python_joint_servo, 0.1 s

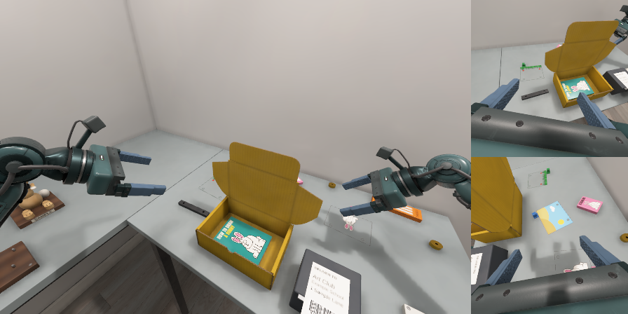R joints 56 55 -49 87 -75 69 -50, 546 -239 136, 25 67 -70, 94 -34 0, 110. L joints 8 56 19 130 -95 74 -16, 430 270 245, 64 -56 -53, -71 -70 -12, 110. Torso joints 402. Base. Head 9 31. Camera 118 14 503, 84 14 -52, 16 -99 0
right.servo_j([0.981, 0.968, -0.854, 1.515, -1.317, 1.210, -0.878])
right.gripper.move(0.110)
left.servo_j([0.135, 0.972, 0.325, 2.268, -1.658, 1.289, -0.276])
left.gripper.move(0.110)
torso.move(0.402)
base.move(0.000, 0.000, 0.000)
head.move(0.163, 0.544)

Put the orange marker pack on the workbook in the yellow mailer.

right.servo_j([0.979, 0.974, -0.853, 1.528, -1.319, 1.206, -0.872])
left.servo_j([0.127, 0.970, 0.338, 2.271, -1.654, 1.292, -0.278])
base.move(0.042, -0.015, 0.088)
